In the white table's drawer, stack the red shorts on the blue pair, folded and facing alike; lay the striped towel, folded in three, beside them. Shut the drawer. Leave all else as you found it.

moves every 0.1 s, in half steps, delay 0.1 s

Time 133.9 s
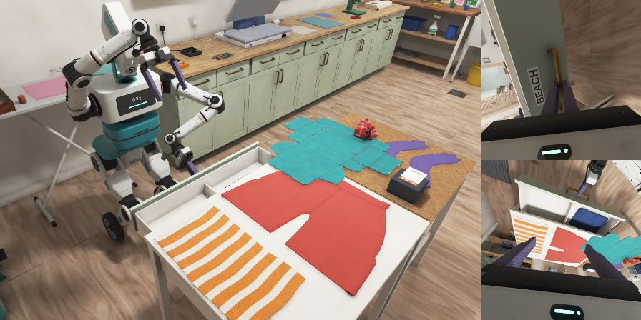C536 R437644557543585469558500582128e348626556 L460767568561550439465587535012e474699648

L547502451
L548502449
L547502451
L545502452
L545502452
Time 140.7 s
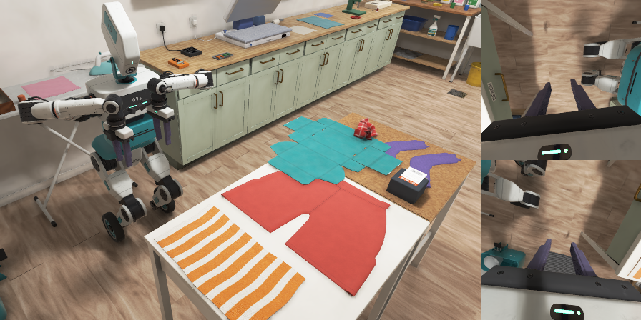C536 R386711531499600500580500440050e311652527 L418711573500600499421501561051e460660634

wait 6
B502500499
B509500498
R500500500 B520500496
B531500494
B540500492
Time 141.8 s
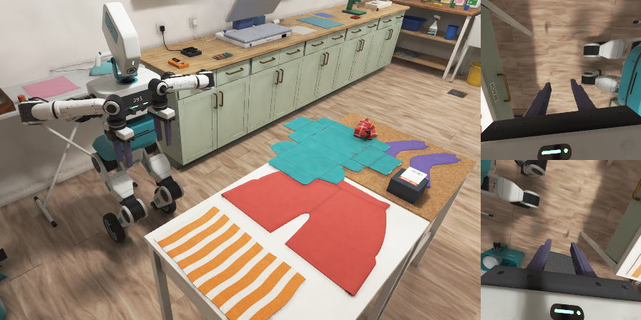C536 R387710528500600499579500439050e313652525 L420711570501600499421501561051e463660630

B547500491
B554499490
B560499488
B564499487
B567499487
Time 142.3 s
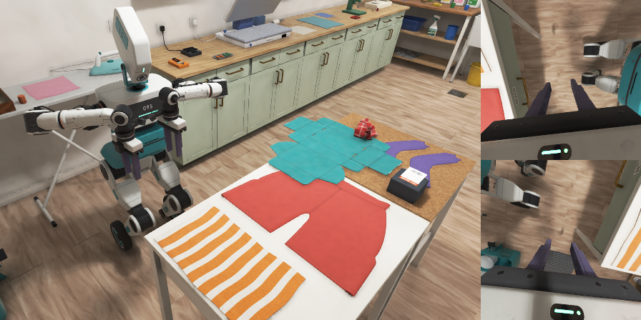C536 R402710507500600500577500436050e327652507 L436711548500600499423501564051e481660607

B567499487
B567499486
B564499487
B560500488
B555500489
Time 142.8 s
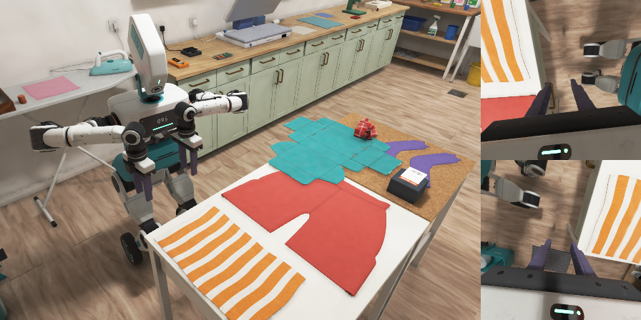C536 R419711478499600500574500432050e345652482 L456711517500600499427501568051e503660573

B548500490
B540499492
B531499494
B522500496
B512500498
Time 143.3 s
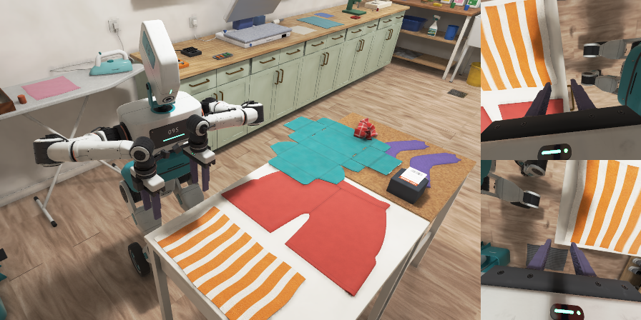C536 R430711458499600500571500430050e356652464 L468711496500600499429501570051e517660550

L499498502500500500500
hold
hold
R500500500
L501502498
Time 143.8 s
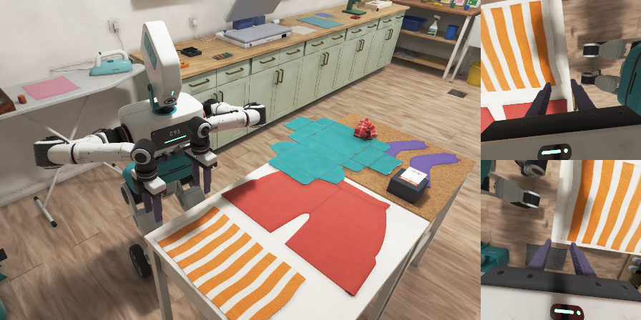C536 R432711456499600500571500430050e358652462 L469711493500600499429500571051e519660548

hold
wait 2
R502520501 L502520501
R506542500500500500503 L506542500
R509558498 L508556500
R508562500500500500504 L508558500500500500503
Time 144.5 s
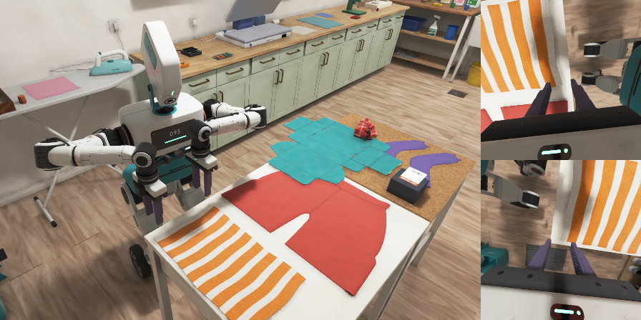C536 R432715456499600500571500430050e358654461 L470715493500600499429500571051e520662547

R506562500501502498500 L508562500
R508560500501502498505 L508560500500500500504
R508556500e508512494 L508556500
R506548500 L506546500500502500500
R504528501 L504528501
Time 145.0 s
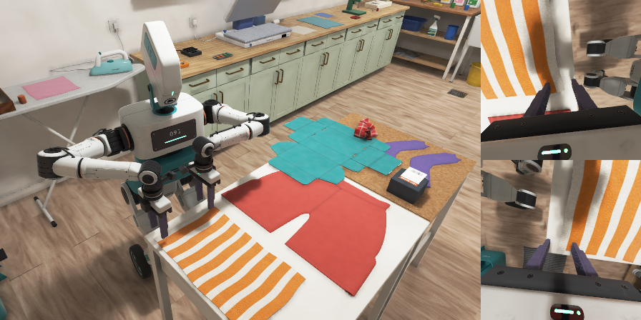C536 R434732455500600500571500429055e360659459 L472732493500600500429501571055e524671548

L501508498500500500500
hold
hold
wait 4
L498500501
Le499492502
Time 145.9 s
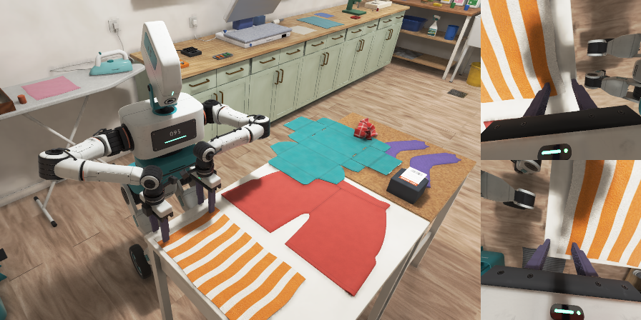C536 R435735455500600500571500429055e360660458 L473735493500600500430500571055e524673548

hold
hold
hold
R500502500 L502502501
L502506501
R500504500 L500508500
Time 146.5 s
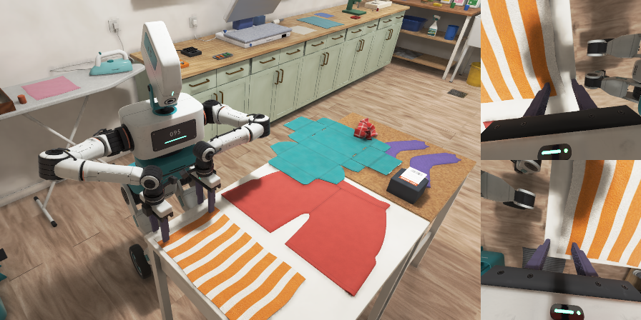C536 R435735455500600500571500429055e360660458 L473735493500600500430500571055e524672548

L500506500
R500502500 L500506500
R500502500 L500506500
R500504500
hold
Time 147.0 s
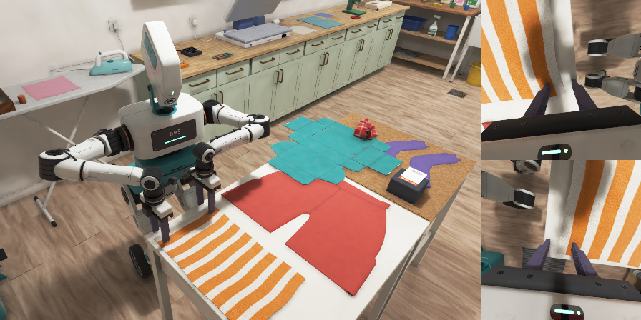C536 R435736455500600500571500429055e360660458 L473736493500600500429501571055e524673548

R500504500
L500506500
R500504500500500500493 L500506500502500501493
hold
hold
hold
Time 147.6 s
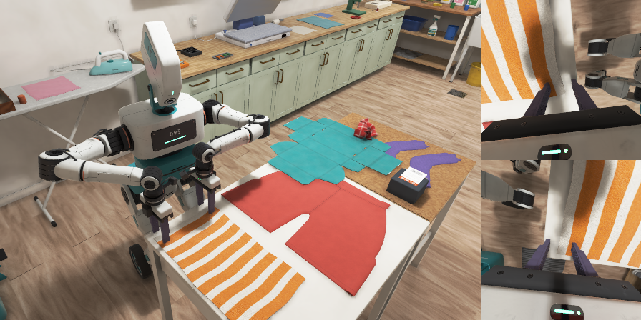C536 R435736455500600499570499429054e360661458 L473736493501600500429501571055e524673548

R498504499 L498504501
hold
R498506499502500501493 L498504501501500502493
hold
L499506502
hold
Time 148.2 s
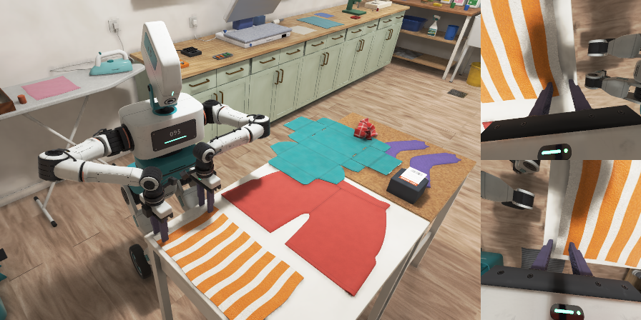C536 R435736455501600500570499429041e360661458 L473736493501600499429501571041e524673548

R498506501501500502493 L499506502502500501493
hold
hold
hold
R498506501501500502492 L498506501502500501492
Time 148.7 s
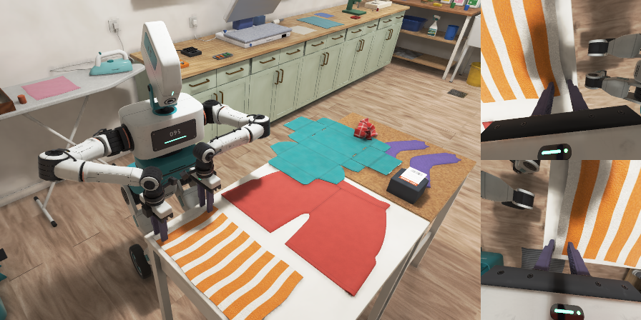C536 R435736455501600500570499429034e360661458 L473736493501600499429501571035e524673548

hold
hold
hold
R498506501502500501493 L498506501501502502493
hold
hold
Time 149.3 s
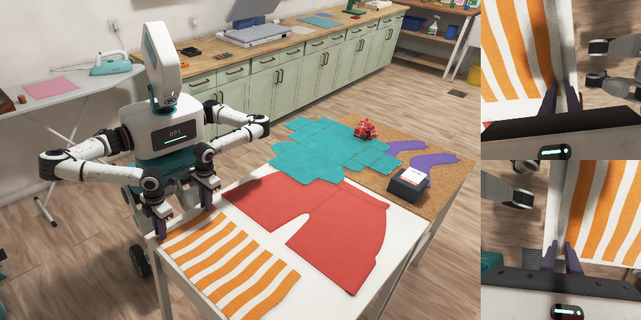C536 R435736455501600500570499429020e360661458 L473736493501600499430501571020e524673548

hold
R498506499501500502493 L499506502502500501492
R498508499
hold
hold
R498506501501500502495 L498508501502500501496
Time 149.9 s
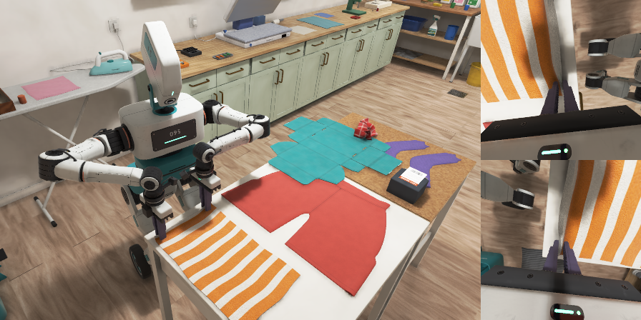C536 R435736455501600500570499429013e360661458 L473736493501600499430501571012e524673548

hold
R498508501
L499506502
L499506502501500502495
hold
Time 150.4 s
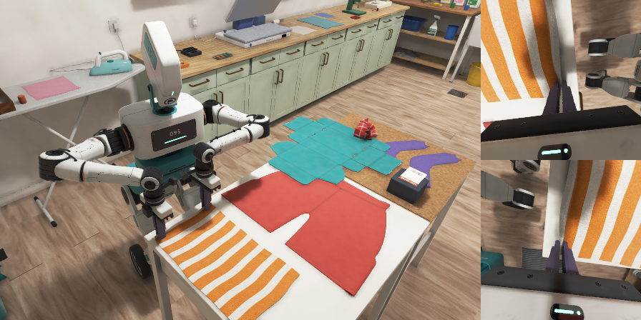C536 R435736455500600500570500429007e360661458 L473736493501600499430501571004e524673548

R498506501
L498508501
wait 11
R498508501
hold
hold
R498506501
hold
hold
hold
hold
R498508499
hold
hold
R498506501
hold
hold
hold
hold
R498508499
hold
hold
hold
R498506501
hold
hold
hold
R498508499
hold
hold
R498506501
hold
hold
hold
R498508499
hold
hold
hold
hold
hold
hold
hold
R495496503 L496498505
R490486506 L493488509
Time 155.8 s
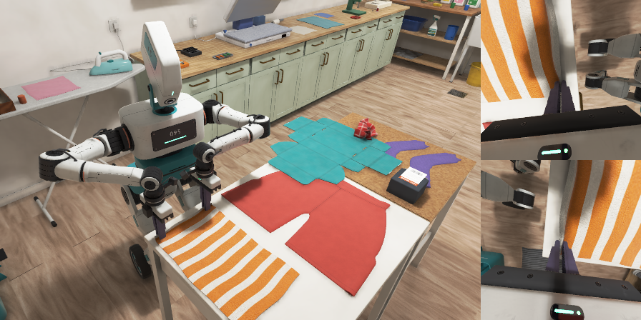C536 R435736455500600500570500429007e360661458 L473736493500600499430501571004e524673548

R489482509500500500495 L490484512502500501500
R489482511 L489482511
R486484513 L486484513
R484486514 L483486516
R483488518 L483488518
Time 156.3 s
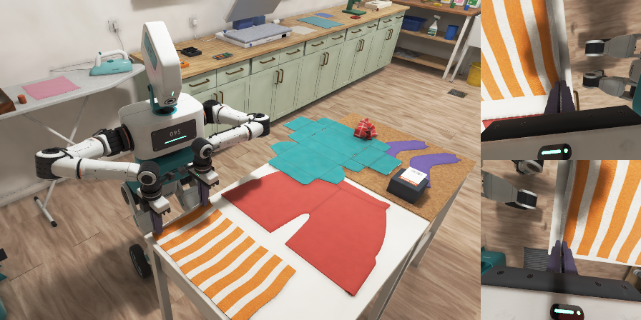C536 R432732458500600500570500429004e357660459 L470732496500600500430500571004e524671548

R480488519 L482488520
R478490521 L480490521502500501500
R475490522 L477490523
R475492524 L475492524
R474492526 L474492526
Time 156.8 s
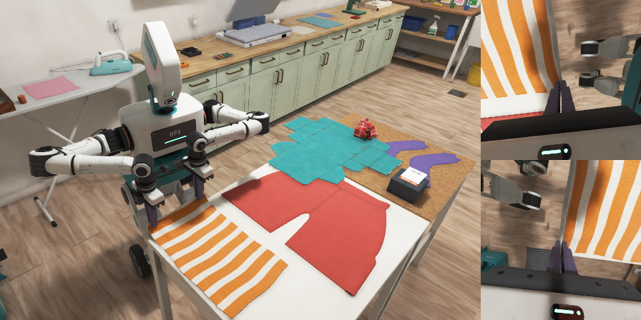C536 R427729464500600500570500429004e351660461 L465729501500600501430499571004e523669548

R472494525e476496510 L474494526
R472496525 L474494528
R472496525 L472496527e494486498
R474498526 L472498525
R474498526 L474500526
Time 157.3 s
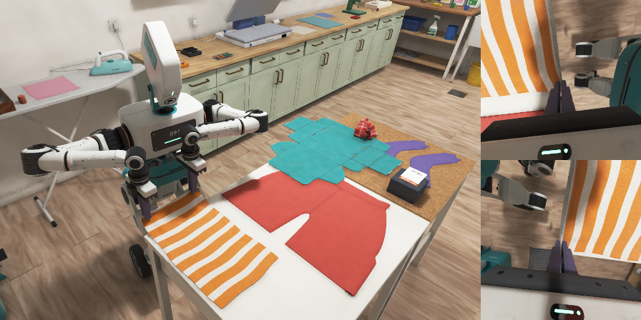C536 R419727471500600500570500429004e344660463 L457727509500600500430500571004e522666547

R477500523 L477500523
R486500513 L486500515
hold
R500500500
hold
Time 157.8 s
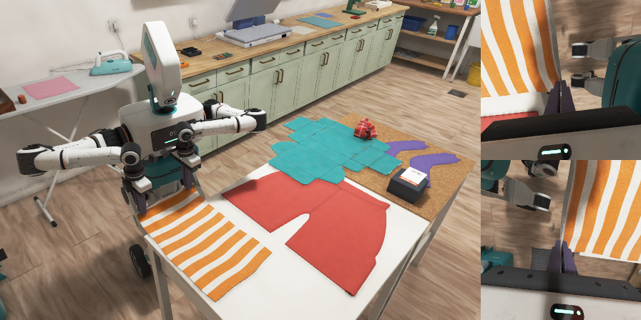C536 R415727475500600500570500429004e340661465 L453727513500600501430499571004e520665546

hold
R501498498 L502498499
R505488495 L505486495
R511476491 L511474491
R514468487 L514470485
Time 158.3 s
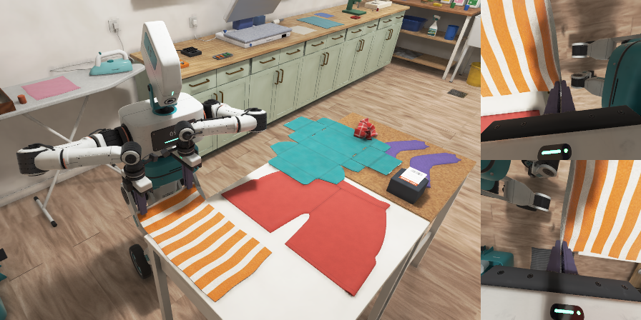C536 R416725475500600500570500429004e341661464 L453725513500600501430499571004e520665546

R515468483 L517468484
R517470482 L519468483
R520470481 L519470483498498499500
R520472479 L520472481
R523474477e523480500 L523474477
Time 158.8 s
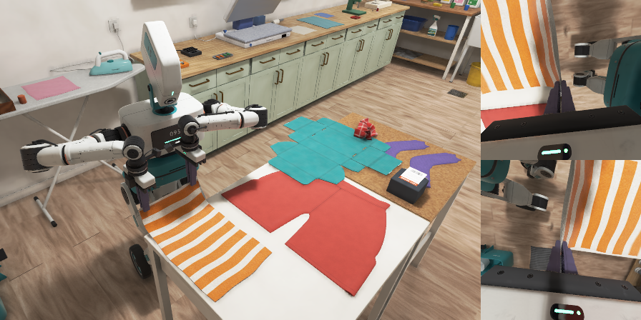C536 R420717470500600500570500429004e345657464 L458717508500600500429500571004e521662548

R525478476e525480501 L525476476501500498500
R526480474 L526480474
R526484472 L528482473
R531484469 L531484469
R534486468 L534486468e501492504
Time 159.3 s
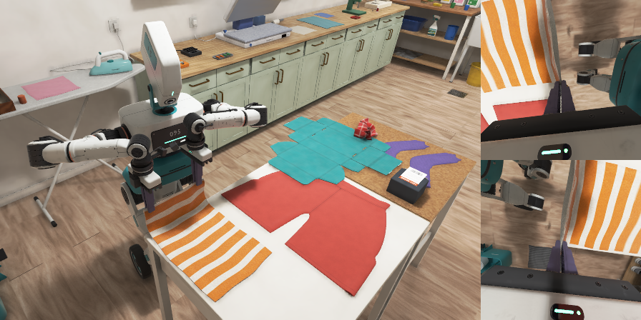C536 R427711463500600500570500429004e352653463 L465711501500600500429500571004e520660549

R535488464 L536488467e498482506
R535492464 L537490465e496478507
R535494464 L537494465e495486503
R534500466498498499500 L534500466
R534508468 L534506468
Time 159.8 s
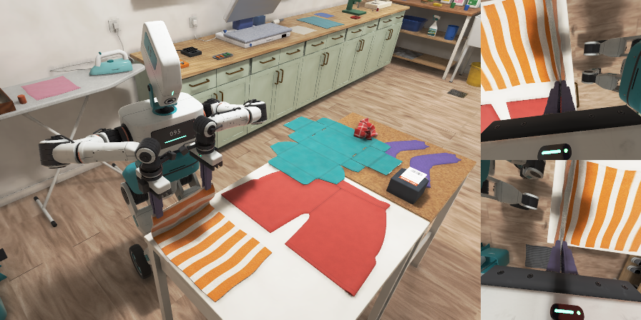C536 R437708453500600500571501429004e362651462 L475708491500600501429500571004e520657549

R532518467 L534516468
R532524467 L534524468
R531528469 L531530469
R528532473 L529532471
R526532474 L526534474
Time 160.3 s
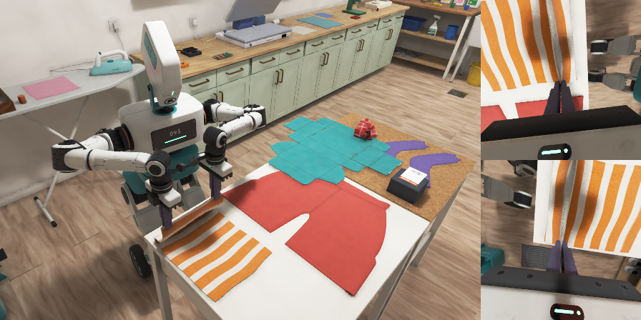C536 R446714445500600500571500430004e372653460 L484714482500600501429500571004e519661547

R523532475 L523532477
R520532479 L520532481
R517532482e521508498 L520532481
R517532484 L517532482
R516532486 L516532486e501510498
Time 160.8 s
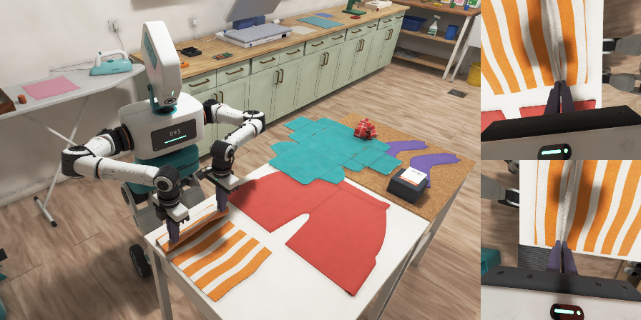C536 R451723439500600500571500430004e378657458 L490723476500600501429500571004e519666544

R514532487 L514534487
R512532487 L512532487
R510534488 L509532490
R508530492 L508530492
R505518495 L505518495
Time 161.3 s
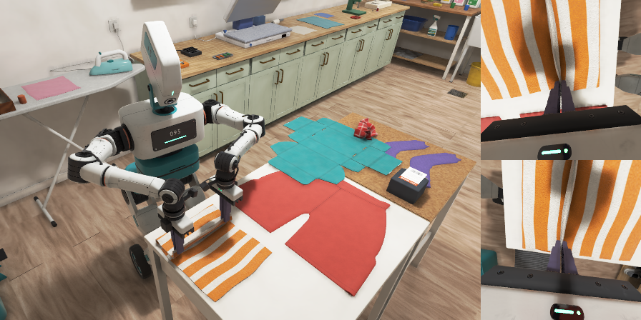C536 R455732435500600500571500430004e383661457 L493732473500600500429500571004e518670543

L502506499
hold
hold
hold
R498500499502500501521 L500500500500500500521
hold
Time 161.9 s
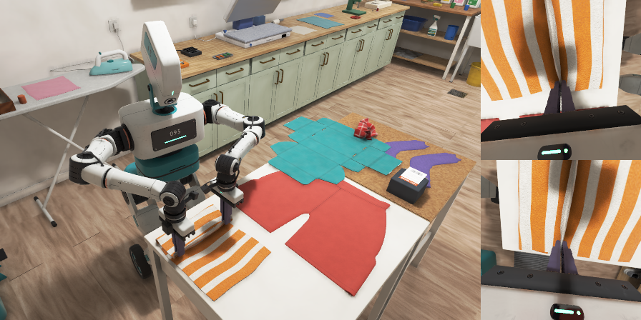C536 R455733435500600500571500430004e383662457 L493733473500600500429500571004e519672543

hold
hold
hold
hold
R502500501498500499515 L500500500500500500515
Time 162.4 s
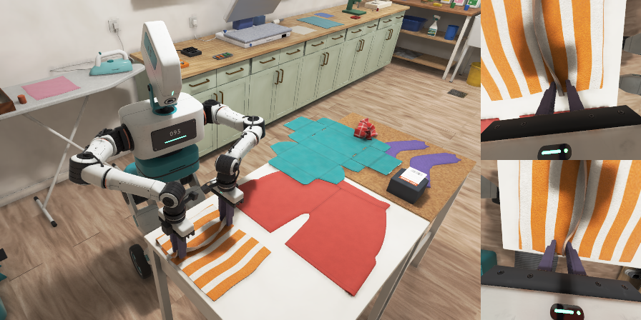C536 R455733435500600501571500430025e383662457 L493733473500600500429500571025e519672543

R502498499 L501498498
R503498497500500500505 L504498495500500500505
R508496492 L509496490
R514496487 L514496487
R519494483 L519496483
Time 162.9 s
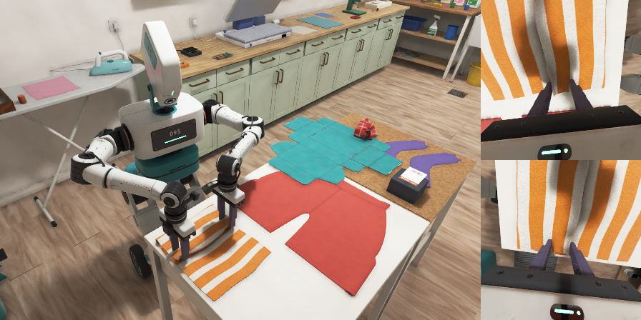C536 R456733433500600500571500430045e385662457 L495733471500600500429500571045e518672542

R522494479 L522494479
R523488477 L523488477
R523482477500500500505 L520482479498500499505
R519470483 L517468482
R514458487498500499510 L514456485500500500510
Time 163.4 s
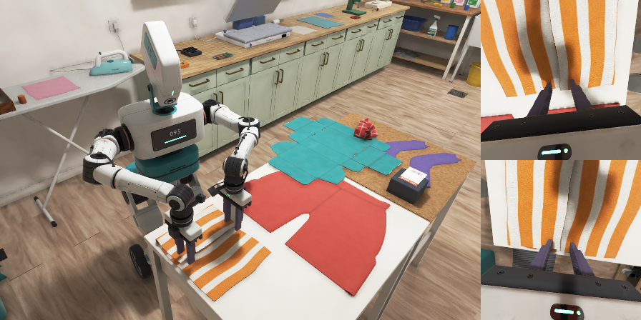C536 R462729428500600501571501430045e393663458 L500729466500600500429500571045e514671539

R509448490 L509448490
R505448495 L505450495
R502466499 L502468499
hold
hold
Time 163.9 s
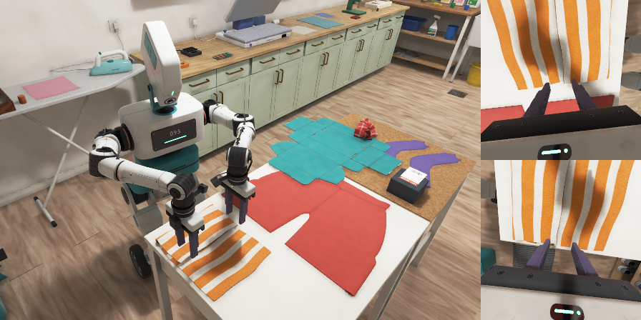C536 R464718426500600500571500430055e398659461 L502718464500600500429500571055e508666537

hold
L500500500
B509500500
B524500500
B539500500
B549500500
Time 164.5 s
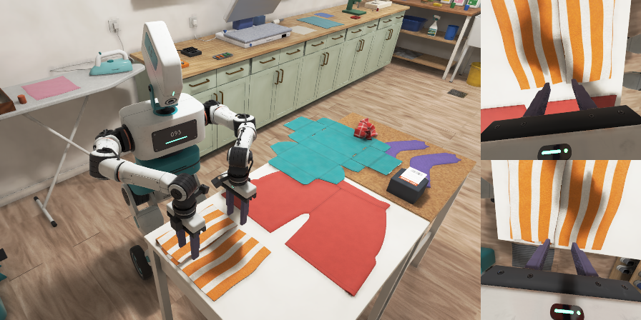C536 R466718423500600499571499430055e400659457 L504718461500600500429500571055e510666534

B553500500
B550500500
R500500500 B539500500
B524500500
R497496503500500500500
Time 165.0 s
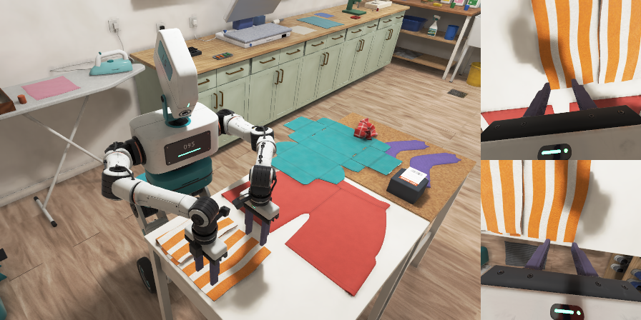C536 R482719402500600500571500430055e416659437 L521719439500600500429500571055e526666513

hold
R499498502
hold
hold
hold
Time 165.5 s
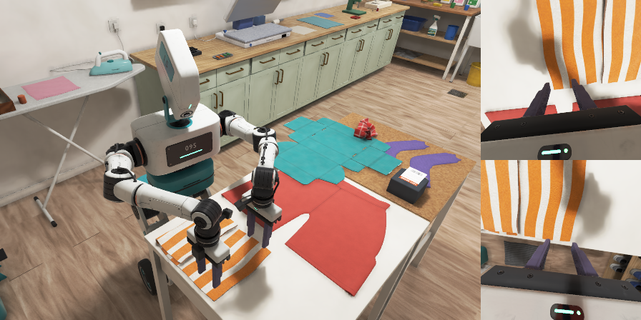C536 R483718401500600500571500430055e417659435 L521718438500600500429500571055e527666511

R513512497 L513512497
R526526495 L526526495
R531538494 L531538494
R527540493 L526542495
R520542495 L518544495
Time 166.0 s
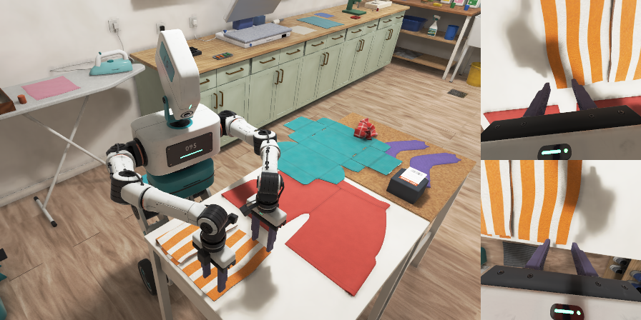C536 R488723400500600500571501430055e423662436 L526723437500600500429500571055e528669511

R511544497 L512544495
R505542497 L505542497
R502538499 L501536498
R501522498 L500522500
R500508500500502500500
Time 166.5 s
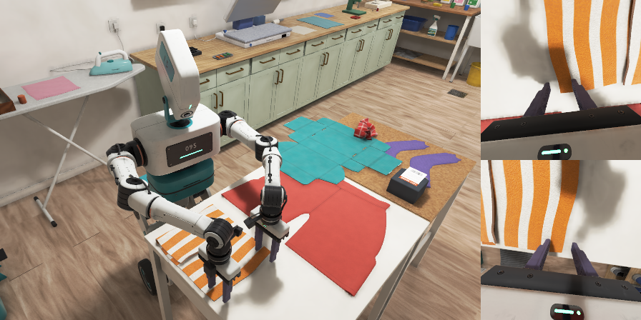C536 R491735399500600500571500430055e426668436 L529735436500600500429500571055e530675511

R500500500
hold
hold
R500502500 L500502500
R500504500 L500504500
R500504500
